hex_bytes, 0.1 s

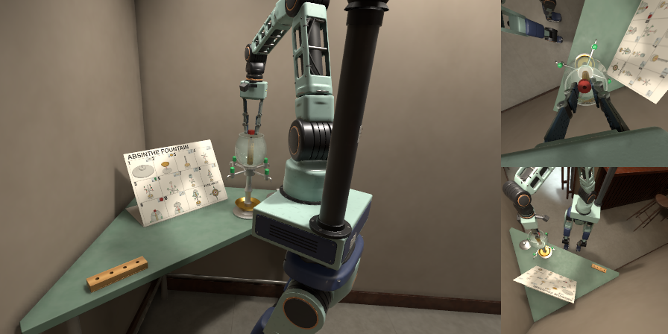R 18 271 1171, 0 100 1, -98 0 21, 29. Base. Camera 658, 2 35 94, 100 -5 0

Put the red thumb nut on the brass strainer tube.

7E57FC826800800800FD3800800800
